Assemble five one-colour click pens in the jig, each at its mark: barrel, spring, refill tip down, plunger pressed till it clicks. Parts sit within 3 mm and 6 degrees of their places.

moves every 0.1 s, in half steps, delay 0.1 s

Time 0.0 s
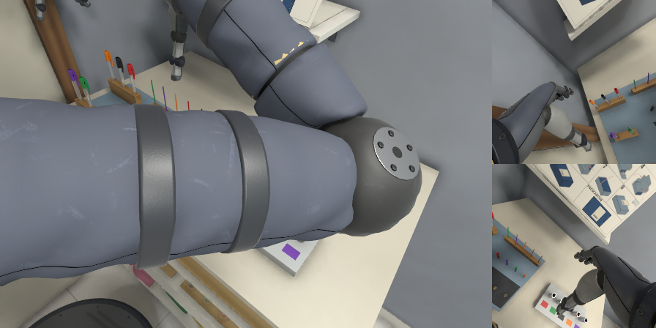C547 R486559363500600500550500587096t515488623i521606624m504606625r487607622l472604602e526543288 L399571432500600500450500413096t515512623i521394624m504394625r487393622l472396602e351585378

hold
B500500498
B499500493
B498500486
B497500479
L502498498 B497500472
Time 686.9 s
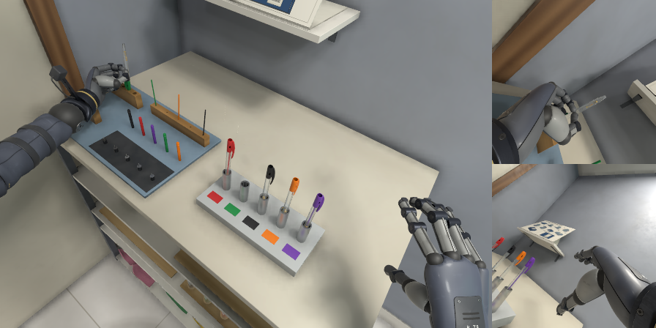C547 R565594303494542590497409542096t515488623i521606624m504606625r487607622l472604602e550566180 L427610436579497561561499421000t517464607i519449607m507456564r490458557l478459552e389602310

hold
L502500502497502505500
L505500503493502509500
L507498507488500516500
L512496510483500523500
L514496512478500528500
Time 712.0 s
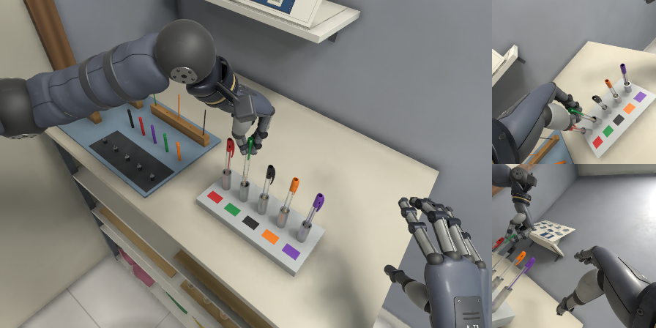C547 R565594303494542590497409542096t515488623i521606624m504606625r487607622l472604602e550566180 L509592347500600499427500432000t515461625i524448626m506445626r490458559l478460554e420578342

L500500498502458502500
L500500500
hold
hold
L500502500500484500500e507488507
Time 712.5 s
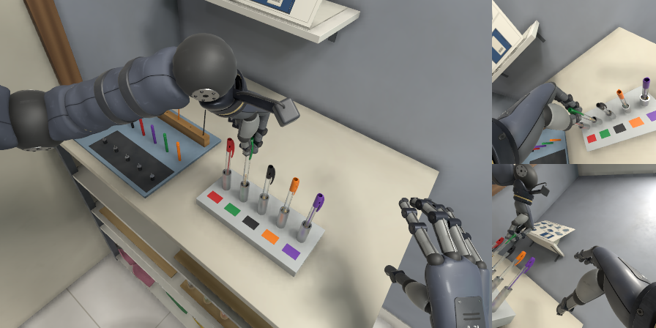C547 R565594303494542590497409542096t515488623i521606624m504606625r487607622l472604602e550566180 L509592347500600500446500416000t515461625i524448626m506445626r490458559l478460554e424579340

L502504498500466500500e518474513
L502504498500452500500e529464518
L500504500498444500500t499494498m500505497e539460515
L502504500498438500500e545430530
L504502497500436500500e547384548
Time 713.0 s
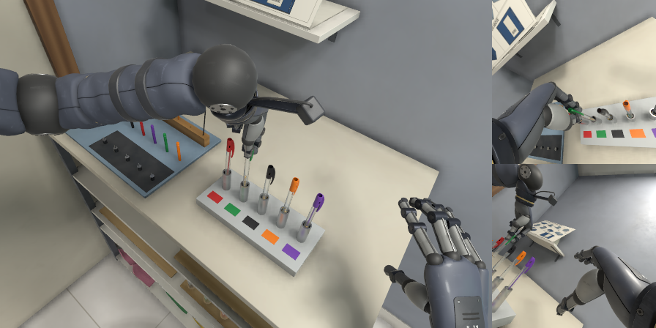C547 R565594303494542590497409542096t515488623i521606624m504606625r487607622l472604602e550566180 L509593347500600500476500403000t515461625i524448626m506445626r490458559l478460554e430572343

L500500502500438500500e549372541
L499500504500442500500e545394520
L498502502500456500500e537436503
L500506500500470500500e524466497
L500516500e514486496
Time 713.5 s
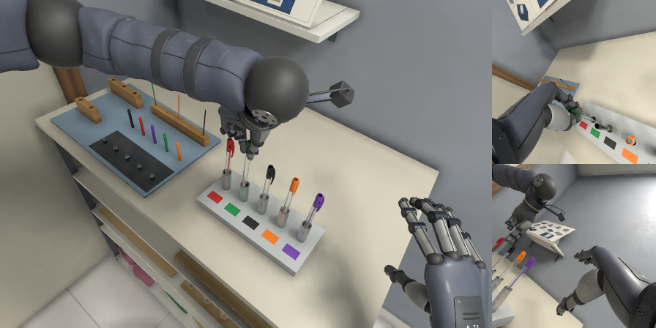C547 R565594303494542590497409542096t515488623i521606624m504606625r487607622l472604602e550566180 L510594347500600501528501404000t515461625i524448626m506445625r490458559l478460554e441546350

L500522500498496500500e502494500
L498524500e500498500
L500522500e502496500
L500516500e504496499
L500510500t500495498i500502499m500503498e502492502
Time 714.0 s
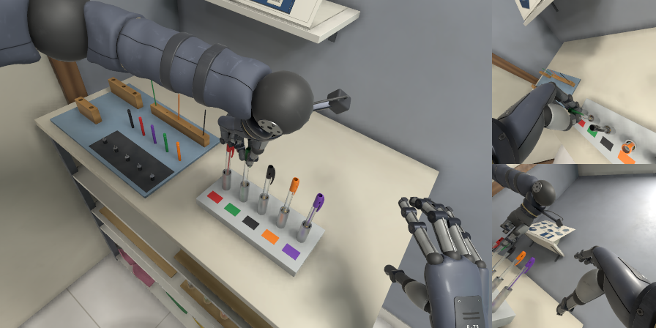C547 R565594303494542590497409542096t515488623i521606624m504606625r487607622l472604602e550566180 L509600347499600500534500406000t515461625i524448626m506445625r490458559l478460554e443544349

L500504500t500498500i500501500m500501500
Lt500501500i500499500m500499500
Lt500502500i500498500m500498500
Lt500503500i500494501m500497500
Lt500504500i501493501m500496500
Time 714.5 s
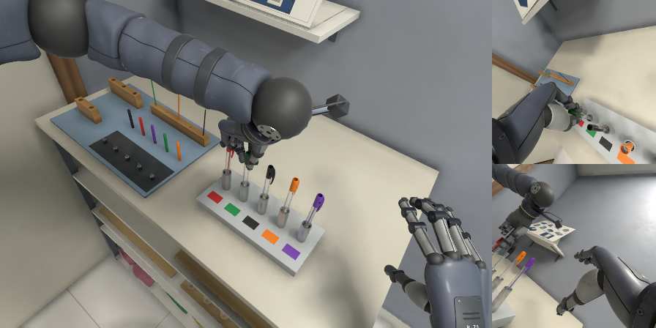C547 R565594303494542590497409542096t515488623i521606624m504606625r487607622l472604602e550566180 L510601347500600500534500406002t514463625i524449626m506443626r490458559l478460554e443543349

Lt500508499i500485499m500491499r500501503l500500502
Lt500506500i500487500m500494500r500501505
Li500492498m500497500
Lm500501500r500501503l500500502
Lt501500500m500501500r500500502
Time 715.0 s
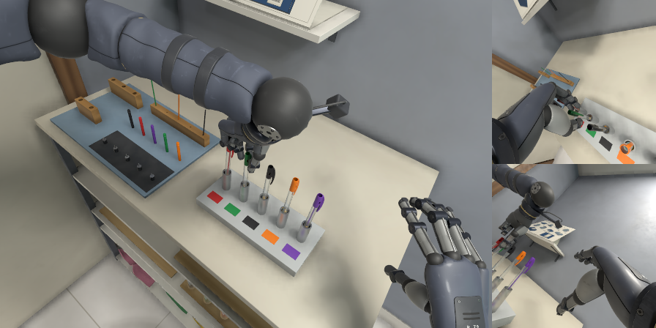C547 R565594303494542590497409542096t515488623i521606624m504606625r487607622l472604602e550566180 L510601347500600500534500406021t514471625i524436625m506435625r490460564l478460556e443543349

Lr500500502l500500502
hold
hold
L498486500l501500501e501480504
L498468500e503456508
L500456498502506498500l501501501e501446510
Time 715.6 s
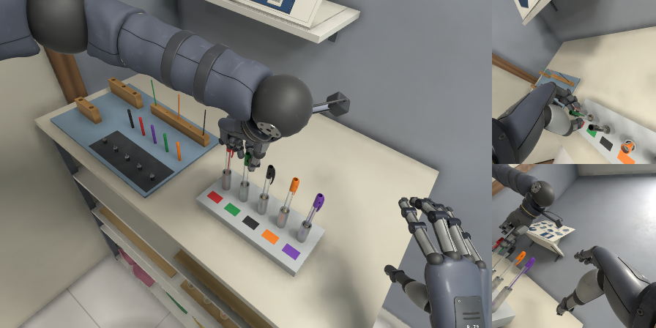C547 R565594303494542590497409542096t515488623i521606624m504606625r487607622l472604602e550566180 L509599347500600500534500406020t515471625i524435625m506436625r490460566l478460558e443541350

L500456498502514498500e492446513
L498464500500526500500e486458514
L498476500500534502500e480468515
L500482500500538500500
L500482500500540500500
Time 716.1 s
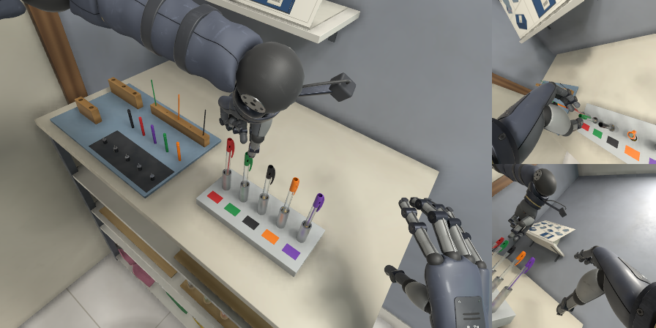C547 R565594303494542590497409542096t515488623i521606624m504606625r487607622l472604602e550566180 L509590347500600501514501401020t515471625i524435625m506436625r490460566l479461559e441529353

L500480500500538500500
L498482500500538500500
L498482500500536500500
L500484500500532500500
L500490500498524500500
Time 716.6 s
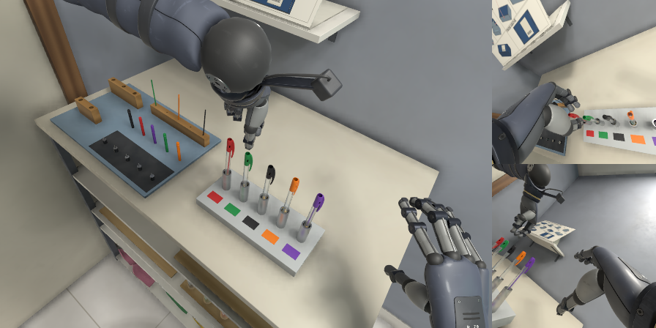C547 R565594303494542590497409542096t515488623i521606624m504606625r487607622l472604602e550566180 L509585347500600501479501402020t515471625i524435625m506436625r490460566l479461559e433525357

L500494500500516500500
hold
L500498500
hold
hold
Lt500501500i500498501
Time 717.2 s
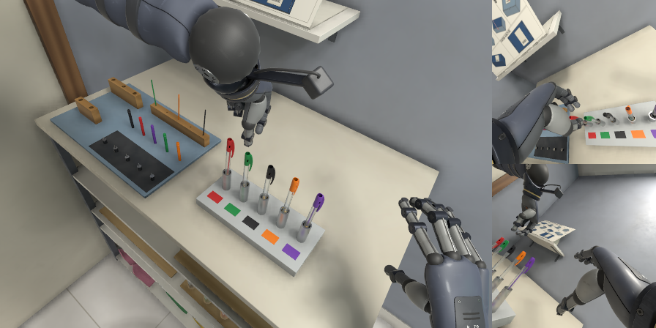C547 R565594303494542590497409542096t515488623i521606624m504606625r487607622l472604602e550566180 L509584347500600501469501405020t515471625i524435625m506436625r490460566l479461559e430524359

Lt499510502i499488503m499508494
Lt499524502i497474502m499519477
Lt500534499i494468498m500519461
Lt501530496i495473495m501510460
Li495485496m501503477
hold
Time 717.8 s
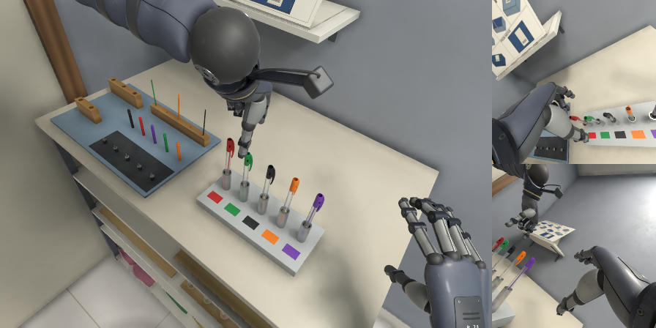C547 R565594303494542590497409542096t515488623i521606624m504606625r487607622l472604602e550566180 L509584347500600501470501405060t515504625i518401626m506457585r490460566l479461559e430524359

Lm500500496
Lm500499497
Lt500501500
L500496500t500489502i499512502
L500484500t500484500i499518497
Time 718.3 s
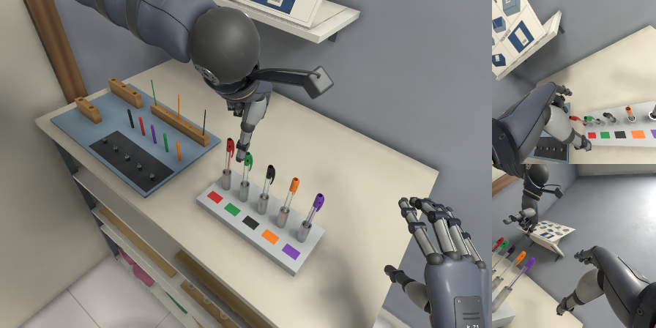C547 R565594303494542590497409542096t515488623i521606624m504606625r487607622l472604602e550566180 L509584347500600501470501405071t515512623i516395624m506457574r490460566l479461559e430524359

L500468500t500485498i500516495e498480500
L500452500t500490493i501513486e494466501
L500444500t500489486i501511486
L500450500t500490486i501510490
L498466500t501489489i501510496
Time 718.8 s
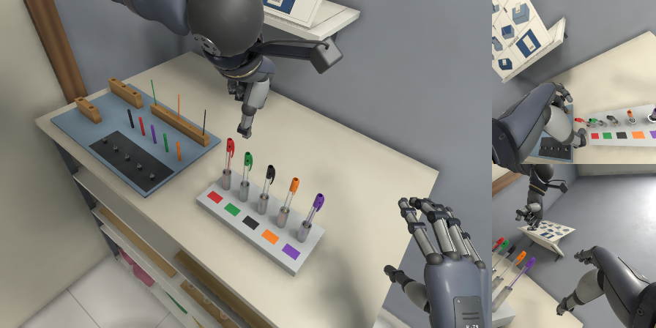C547 R565594303494542590497409542096t515488623i521606624m504606625r487607622l472604602e550567180 L510574347501600501470501405036t516490617i516421612m506457574r490460566l479461559e430518359

L498484500t502489495i501506499
Lt501491499i501505500
L500500500t500493500
Lt500499499i501505498m500500499r500500499
Lt500501500i500503500m501500500r500500501
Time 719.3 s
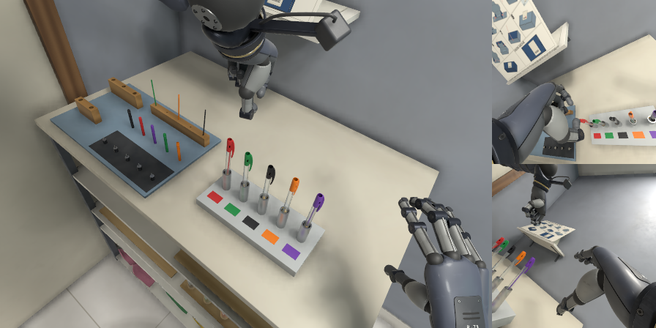C547 R565594303494542590497409542096t515488623i521606624m504606625r487607622l472604602e550567180 L509570347500600501470501405016t517475607i517431608m506457574r490460566l479461559e429516359

L500502500500502500500t501499500m500500501
L500506502502508500500m500500501
L503510504504518501500t500493497i501507497m500500498r500500498l500500499e491514505
L505516503508528503500t500499500i500501500m500500499r500500499l500500501e487528508
L507522505512536502500t500500501i500498501l500500501e485538508
